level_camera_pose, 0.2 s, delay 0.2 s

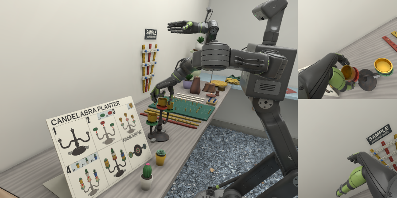R 156 -25 1386, -79 23 -56, -60 -13 79, 96, tips 15 -12 123, 21 106 124, 4 106 125, -13 107 122, -28 104 102. L 101 345 1107, 0 100 -1, 97 -1 -23, 55, tips 15 -12 124, 24 -82 125, 6 -82 125, -10 -40 66, -21 -39 60. Base. Camera 545, 3 29 96, 100 -9 0
R539494597421523444440487579096t500500500i500500500m500500500r500500500l500500500 L525586527500600499597499477055t500500500i500500500m500500500r500500500l500500500 B500500500

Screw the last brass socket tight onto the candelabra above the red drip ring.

L525586527501600499584500554045t500495500i500505500m500505500
